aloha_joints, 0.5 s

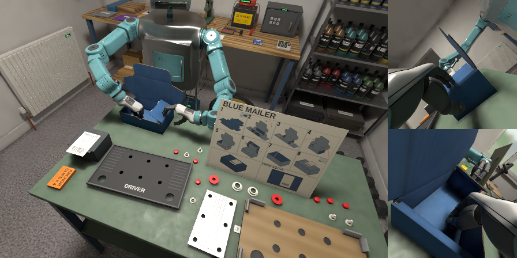R joints 93 17 -82 64 108 -64 -45, 582 -11 835, -9 2 -100, 7 100 1, 0, tips 12 53 121, 19 48 123, 5 41 118. L joints 67 30 -31 55 122 -90 -82, 587 167 891, -3 -68 -73, 4 73 -68, 53, tips 15 -13 124, 21 -81 125, 4 -80 124. Torso joints 190. Base. Camera 1264 418 1540, -70 -14 -70, -26 96 6
[1.171, 0.521, -0.548, 0.954, 2.137, -1.567, -1.436, 0.55, 0.015, -0.013, 0.124, 0.021, -0.081, 0.125, 0.004, -0.080, 0.124, 1.615, 0.300, -1.429, 1.125, 1.881, -1.125, -0.778, 0.00, 0.012, 0.053, 0.121, 0.019, 0.048, 0.123, 0.005, 0.041, 0.118, 0.190, 0.000, 0.000, 0.000]

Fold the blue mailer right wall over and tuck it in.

[1.222, 0.540, -0.690, 1.116, 1.982, -1.455, -1.288, 0.56, 0.015, -0.013, 0.124, 0.021, -0.082, 0.126, 0.004, -0.082, 0.125, 1.597, 0.291, -1.438, 1.097, 1.873, -1.121, -0.800, 0.00, 0.018, 0.070, 0.111, 0.019, 0.037, 0.118, 0.004, 0.042, 0.120, 0.189, 0.000, 0.000, -0.001]
